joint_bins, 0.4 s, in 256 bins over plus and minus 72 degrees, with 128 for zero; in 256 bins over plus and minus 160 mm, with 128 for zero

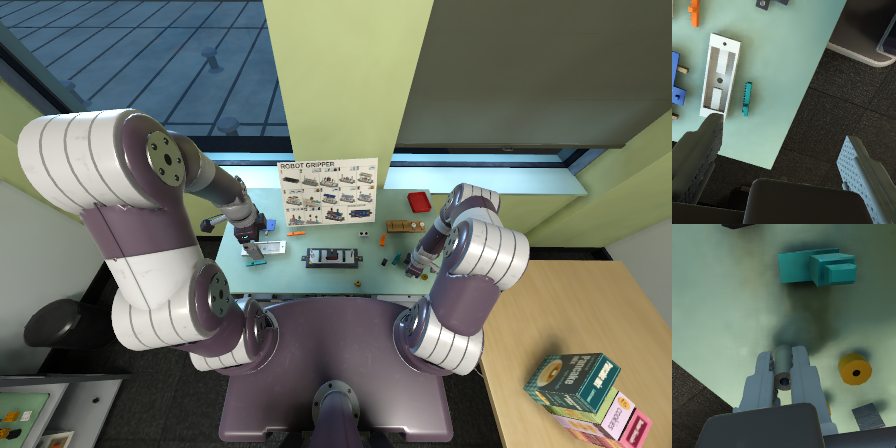R joints 23 43 58 78 5 1 -88, 335 -303 29, 0 0 -100, 87 -50 0, 15. L joints 10 6 19 128 0 28 -90, 328 234 315, 0 0 -100, -99 -17 0, 94. Torso joints 829. Base. Head 0 58. Camera 11 0 911, 53 0 -85, 0 -100 0

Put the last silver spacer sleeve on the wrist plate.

127 124 127 132 127 129 129 0 128 128 128 128 128 128 128 254 128 128 128 128 128 128
